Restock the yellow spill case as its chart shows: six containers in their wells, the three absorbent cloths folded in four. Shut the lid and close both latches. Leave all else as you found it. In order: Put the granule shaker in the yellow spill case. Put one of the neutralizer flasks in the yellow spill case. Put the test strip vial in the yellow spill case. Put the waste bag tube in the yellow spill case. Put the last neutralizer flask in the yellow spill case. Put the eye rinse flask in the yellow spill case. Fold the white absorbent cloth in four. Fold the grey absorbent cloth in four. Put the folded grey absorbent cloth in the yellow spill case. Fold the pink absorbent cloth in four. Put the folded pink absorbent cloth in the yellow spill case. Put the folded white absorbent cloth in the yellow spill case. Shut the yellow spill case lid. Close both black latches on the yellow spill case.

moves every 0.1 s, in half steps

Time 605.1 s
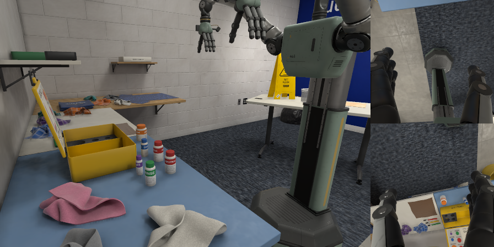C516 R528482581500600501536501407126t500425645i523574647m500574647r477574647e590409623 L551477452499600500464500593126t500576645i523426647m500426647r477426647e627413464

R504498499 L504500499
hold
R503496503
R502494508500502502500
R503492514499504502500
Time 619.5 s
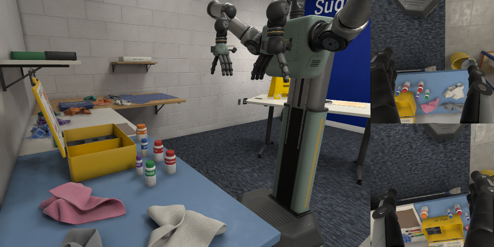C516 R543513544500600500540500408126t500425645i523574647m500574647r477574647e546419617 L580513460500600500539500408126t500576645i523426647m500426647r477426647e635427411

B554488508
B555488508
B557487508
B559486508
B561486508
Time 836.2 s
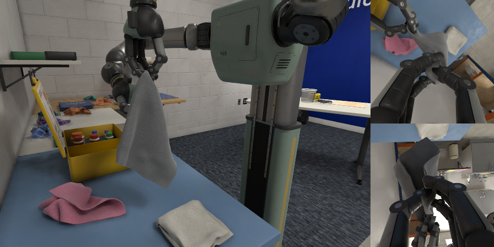C516 R466536403555546430579499562000t500491645i523494643m500508649r477495644e442474525 L475508382500600500592500461001t500508643i523510642m500490648r477504643e541418350

R492460520517504512500e503452512 L517516476500518500500
R496456517517504512500e503454512 L517520477500518500500
R497454515517504512500e503452505 L516522480500520500500
R496452511517504512500 L513524487498520500500
R497452507517504512500 L510526489498518500500e499506496
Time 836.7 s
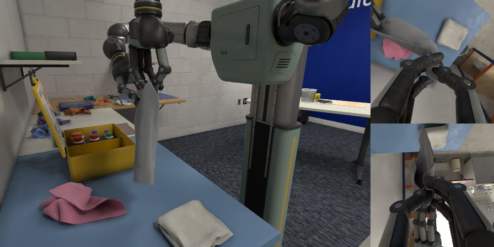C516 R464525407546563437581499558000t500491645i523494643m500508649r477496645e444461528 L479514377500600500583500445001t500508643i523510642m500489648r477504643e544419346

R499454502515504513500 L509526494500518500500e499508496
R502454500515504511500 L507522496500518500500e497508497
R505458497514504509500 L506522499500516500500e491508498
R507464494512504509500 L504520501500514500500
R505468495510502508500 L503516503500512500500
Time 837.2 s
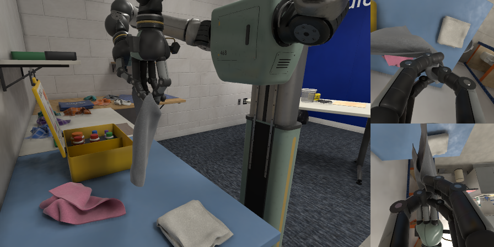C516 R464514406537574444584500555000t500492644i523494643m500508650r477494644e445450524 L479520376500600500574500433001t500508643i523510642m500489648r477504643e543421345

R505474497508502506500 L503512503500508500500
R503482497505502505500 L503506503498504500500
hold
hold
L504500499500500500500
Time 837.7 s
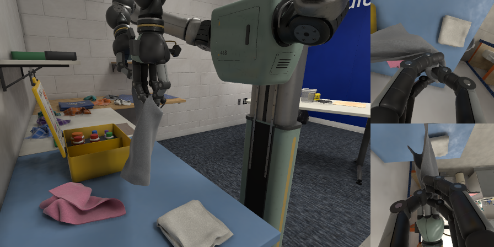C516 R465512406534577446584500554000t500492644i523494643m500508650r477494644e445446521 L479521377499600500572500431001t500508643i523510642m500489648r477504643e542422345

hold
hold
hold
hold
hold
